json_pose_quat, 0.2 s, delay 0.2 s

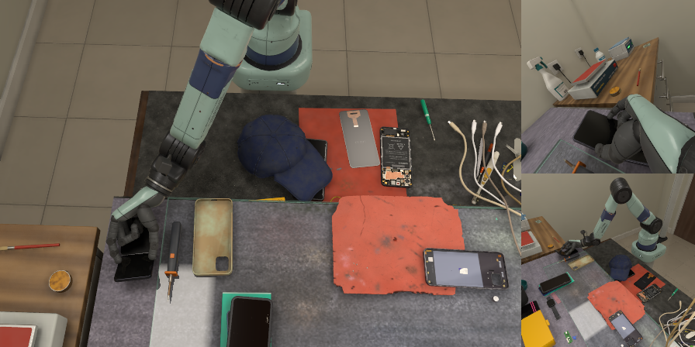R 597 -256 26, 90 13 -42, 14 -99 0, 34, tips 14 13 125, 13 80 125, 6 45 63, -10 42 56, -21 42 50. Camera 869 3 975, -44 -1 -90, -3 100 0
{"arm": {"position": [0.597, -0.256, 0.026], "rotation": [0.037, -0.840, -0.062, -0.538], "gripper": 0.034, "thumb": [0.014, 0.013, 0.125], "index": [0.013, 0.080, 0.125], "middle": [0.006, 0.045, 0.063], "ring": [-0.010, 0.042, 0.056], "little": [-0.021, 0.042, 0.050]}}

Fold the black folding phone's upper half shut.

{"arm": {"position": [0.604, -0.255, 0.031], "rotation": [0.036, -0.884, -0.063, -0.462], "gripper": 0.053, "thumb": [0.015, -0.001, 0.125], "index": [0.015, 0.094, 0.125], "middle": [0.006, 0.044, 0.074], "ring": [-0.010, 0.040, 0.064], "little": [-0.021, 0.039, 0.056]}}
